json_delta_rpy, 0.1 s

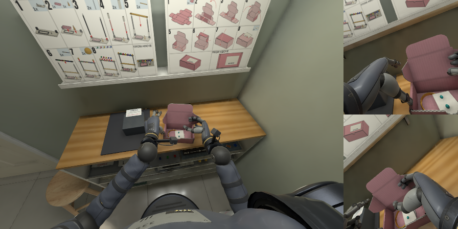R 473 -153 936, 64 72 -28, 73 -68 -6, 45, tips 15 17 124, 24 77 125, 6 77 126, -10 40 66, -21 39 59. L 506 -13 923, 56 -31 -77, -83 -11 -55, 96, tips 15 12 123, 23 -106 124, 6 -107 125, -10 -40 66, -21 -39 60. Base. Head -9 49. Camera 127 -12 1422, 65 -10 -75, -15 -99 0

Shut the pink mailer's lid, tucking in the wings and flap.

{"right": {"position": {"x": 2.2, "y": 0.4, "z": 0.3}, "rotation": {"roll": 0.4, "pitch": 2.4, "yaw": 0.2}, "ring": {"ring_x": 0.0, "ring_y": 1.1, "ring_z": 0.0}}}
